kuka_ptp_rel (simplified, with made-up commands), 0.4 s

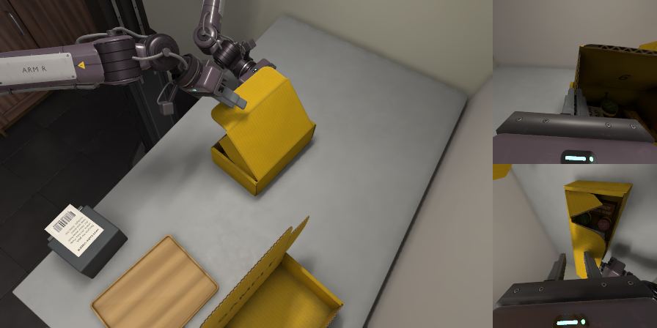R joints 4 50 -41 127 -27 -41 -3, 413 -59 224, 53 47 -71, -81 3 -59, 34. L joints -8 21 -61 82 61 4 27, 437 106 112, 99 0 -14, 0 -100 0, 2. Torso joints 939. Base. Camera 760 -433 834, -32 38 -87, 76 65 1

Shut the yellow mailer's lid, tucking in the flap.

R: PTP_REL {A1 4.00, A2 -4.16, A3 0.41, A4 -7.55, A5 -8.71, A6 2.74, A7 4.84}
R: GRIP(34.4)
L: PTP_REL {A1 -0.10, A2 0.16, A3 -0.14, A4 0.03, A5 0.04, A6 0.28, A7 -0.07}
L: GRIP(3.0)
